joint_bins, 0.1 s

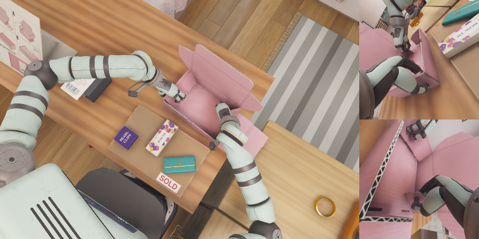R joints 46 44 -42 105 55 -70 19, 557 -136 34, 37 -19 -91, 60 79 8, 0, tips 15 30 91, 16 42 92, 5 38 52. L joints 61 46 -56 95 103 -62 -9, 498 59 38, 3 -8 -100, -23 97 -9, 33, tips 13 -18 104, 18 -60 104, 3 -67 105. Torso joints 259. Base. Camera 227 -119 976, 23 11 -97, 53 -85 2

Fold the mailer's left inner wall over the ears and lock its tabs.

128 128 128 128 128 128 128 0 128 128 128 128 128 128 128 128 128 132 125 126 121 135 120 120 47 128 127 128 128 129 128 128 128 128 128 128 128 128
